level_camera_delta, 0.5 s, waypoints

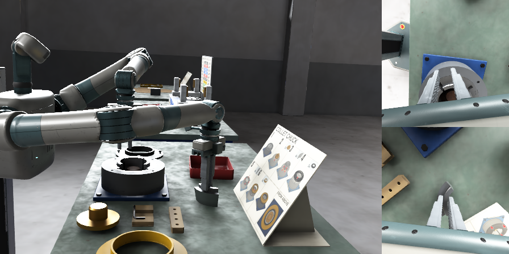R 77 455 1256, 0 100 0, 62 0 78, 14. L -241 383 1472, 0 100 2, 93 -1 37, 30. Base. Camera 520, 1 20 98, 100 -5 0

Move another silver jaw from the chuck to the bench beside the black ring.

R499498499500500500486 L496522397499531500500 B500500500
